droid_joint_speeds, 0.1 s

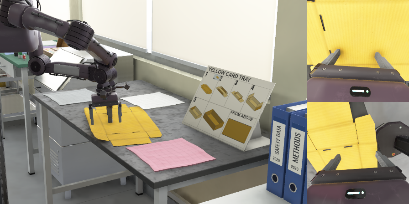R joints 75 34 -110 97 -61 -18 60, 425 -137 860, 5 0 -100, -100 -2 -5, 110. L joints 6 -2 -21 84 -16 -89 37, 449 63 815, 1 0 -100, 0 -100 0, 110. Torso joints 844. Base. Camera 342 -2146 1523, 14 95 -28, 99 -14 0

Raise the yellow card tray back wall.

[-0.04, 0.21, -0.12, 0.59, 0.30, -0.76, 0.10, 0.00, 0.02, 0.00, 0.01, -0.04, 0.00, 0.02, -0.01, 0.00, 0.000, 0.000, 0.000, 0.00]
